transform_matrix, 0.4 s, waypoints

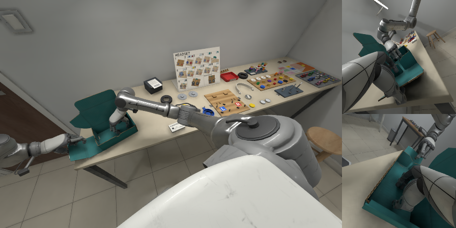R 614 -14 21, 0 -5 -100, -6 100 -5, 42, tips 14 22 134, 25 80 136, 7 79 136, -11 44 72. L 615 212 38, 3 -42 -91, -5 90 -43, 30, tips 14 -17 123, 17 -80 123, 7 -47 80, -11 -44 72. Base. Camera 117 -41 627, 54 -37 -76, -56 -83 0
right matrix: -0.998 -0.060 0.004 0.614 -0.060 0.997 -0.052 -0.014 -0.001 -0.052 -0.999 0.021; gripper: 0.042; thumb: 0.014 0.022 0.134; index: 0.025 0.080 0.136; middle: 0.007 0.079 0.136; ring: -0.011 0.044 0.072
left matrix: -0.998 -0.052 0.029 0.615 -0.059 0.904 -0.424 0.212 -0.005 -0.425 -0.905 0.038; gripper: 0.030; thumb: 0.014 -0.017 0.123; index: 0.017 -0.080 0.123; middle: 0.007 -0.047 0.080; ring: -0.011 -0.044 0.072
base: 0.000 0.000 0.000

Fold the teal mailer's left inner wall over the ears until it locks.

right matrix: -0.999 -0.048 0.011 0.614 -0.048 0.996 -0.075 -0.016 -0.007 -0.076 -0.997 0.010; gripper: 0.046; thumb: 0.013 0.022 0.134; index: 0.025 0.088 0.137; middle: 0.007 0.080 0.136; ring: -0.011 0.043 0.072
left matrix: -0.998 -0.051 0.027 0.611 -0.058 0.874 -0.482 0.171 0.001 -0.483 -0.876 0.081; gripper: 0.024; thumb: 0.015 -0.023 0.122; ring: -0.011 -0.043 0.071
base: 0.000 0.000 -0.001
